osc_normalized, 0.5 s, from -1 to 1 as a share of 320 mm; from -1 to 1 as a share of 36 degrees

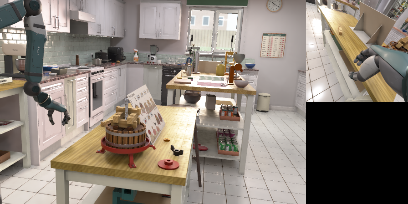R 237 -385 114, 31 -1 -95, -3 -100 0, 34, tips 15 22 124, 22 71 125, 4 72 125. Base. Camera -1192 -239 531, 88 -42 -21, -42 -91 4

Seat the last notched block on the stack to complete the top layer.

[0.000, 0.000, 0.000, 0.000, 0.000, 0.000, 0.28, 0.000, 0.000, 0.000, 0.000, 0.000, 0.000, 0.000, 0.000, 0.000, 0.510, -0.058, -0.369]
